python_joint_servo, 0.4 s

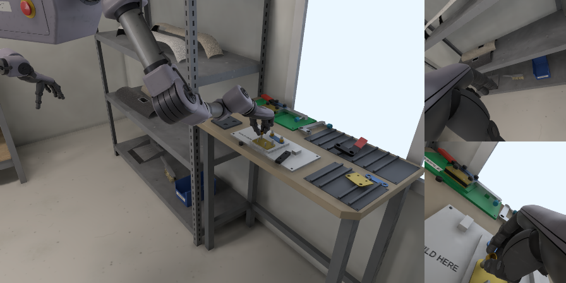R joints -20 35 90 -8 -33 60, 398 -544 49, 17 -10 -98, 84 -50 20, 7, tips 15 34 124, 21 56 126, 5 56 125, -12 43 56, -28 39 51. L joints -59 14 139 -2 -44 16, 180 300 116, 0 0 -100, -100 0 0, 96, tips 15 12 123, 26 -105 124, 5 -106 125, -16 -106 122, -40 -102 103. Torso joints 629. Base. Camera -698 -819 628, 80 35 -49, 40 -92 0
right.servo_j([-0.349, 0.615, 1.568, -0.147, -0.583, 1.040])
right.gripper.move(0.007)
right.move_thumb(0.015, 0.034, 0.124)
right.move_index(0.021, 0.056, 0.126)
right.move_middle(0.005, 0.056, 0.125)
right.move_ring(-0.012, 0.043, 0.056)
right.move_little(-0.028, 0.039, 0.051)
left.servo_j([-1.034, 0.245, 2.434, -0.040, -0.761, 0.273])
left.gripper.move(0.096)
left.move_thumb(0.015, 0.012, 0.123)
left.move_index(0.026, -0.105, 0.124)
left.move_middle(0.005, -0.106, 0.125)
left.move_ring(-0.016, -0.106, 0.122)
left.move_little(-0.040, -0.102, 0.103)
torso.move(0.629)
base.move(0.000, 0.000, 0.000)

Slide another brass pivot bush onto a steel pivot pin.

right.servo_j([-0.291, 0.645, 1.593, 0.110, -0.737, 0.839])
right.gripper.move(0.000)
right.move_thumb(0.017, 0.051, 0.119)
right.move_index(0.020, 0.047, 0.122)
right.move_middle(0.005, 0.049, 0.122)
right.move_ring(-0.012, 0.042, 0.056)
right.move_little(-0.027, 0.040, 0.051)
